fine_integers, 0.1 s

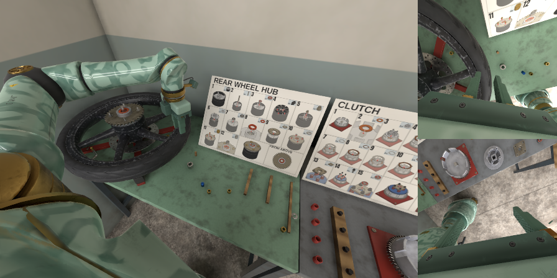R 313 -477 341, 1 0 -100, 1 -100 0, 110. L 443 379 161, 0 1 -100, -31 -95 -1, 30. Base. Head 35 45. Camera 151 46 530, 58 41 -71, 57 -82 0
31347,-47683,34103,-31369,-105,-133,11000,44278,37894,16126,-30939,4921,74,2982,0,0,0,6096,7846

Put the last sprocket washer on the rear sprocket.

31336,-47669,34112,-31359,-105,-141,11000,44449,31780,14584,-30669,6961,75,2982,-1,-1,0,6069,7856
